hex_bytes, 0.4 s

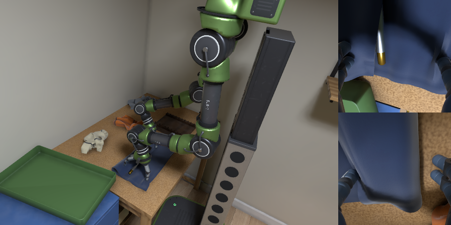R -18 913 1099, 0 100 1, -87 -1 49, 102, tips 0 -60 145, 12 59 147, -12 59 147. L -59 902 850, -22 97 13, 84 26 -48, 121, tips 0 72 146, 12 -67 147, -12 -66 147. Base. Camera 939, 7 52 85, 99 -13 0

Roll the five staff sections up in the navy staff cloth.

80080080080080080031180080080080080080080080080080182B7F88008008000B5800800800800800800800800800800800800
